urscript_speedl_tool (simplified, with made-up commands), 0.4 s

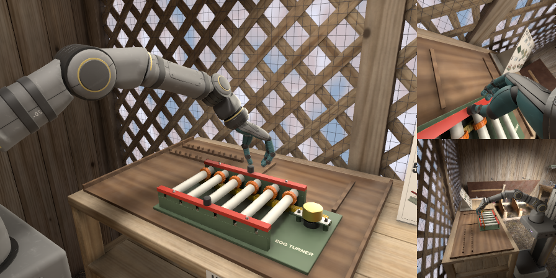R 113 334 755, -1 100 0, 99 1 -12, 21, tips 12 22 105, 18 56 106, 3 56 105. Base. Camera 1300, -1 34 94, 100 4 0

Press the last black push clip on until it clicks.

speedl(in_tool([-0.002, -0.001, 0.026, 0.00, 0.00, 0.00]), a=5)
rq_move(188)
set_thumb([0.000, 0.000, 0.000])
set_index([0.000, 0.000, 0.000])
set_middle([0.000, 0.000, 0.000])
set_base([0.000, 0.000, 0.000])
